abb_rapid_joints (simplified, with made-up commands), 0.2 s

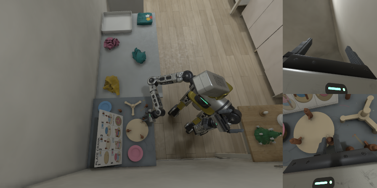R joints 60 43 -71 110 -152 98 92, 515 -243 936, 55 -38 -75, -57 -82 0, 23. L joints 36 -14 -23 138 34 26 129, 222 179 1440, -19 31 93, 19 94 -28, 110. Torso joints 429. Base. Camera 691 -27 2233, -23 -30 -93, -75 66 -3
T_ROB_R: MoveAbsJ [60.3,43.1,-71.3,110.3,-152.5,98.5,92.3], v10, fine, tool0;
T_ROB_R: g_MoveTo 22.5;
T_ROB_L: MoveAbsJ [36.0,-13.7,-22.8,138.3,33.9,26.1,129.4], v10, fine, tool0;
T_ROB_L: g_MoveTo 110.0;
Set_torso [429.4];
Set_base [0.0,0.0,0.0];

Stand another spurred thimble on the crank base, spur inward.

T_ROB_R: MoveAbsJ [62.6,43.0,-73.7,107.9,-151.3,96.2,92.6], v50, fine, tool0;
T_ROB_R: g_MoveTo 0.0;
T_ROB_L: MoveAbsJ [36.0,-13.6,-22.8,138.2,33.9,26.2,129.4], v10, fine, tool0;
Set_base [0.1,0.0,0.0];
